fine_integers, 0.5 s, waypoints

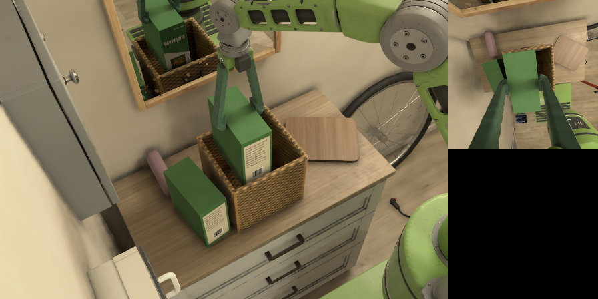R 621 295 391, -1 2 -100, -1 -100 -2, 89. Camera -107 649 1307, 56 -23 -80, -47 -88 -8
62131,29521,39104,-31180,120,141,8928

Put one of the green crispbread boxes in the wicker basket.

62146,29620,26020,-30234,94,189,8561
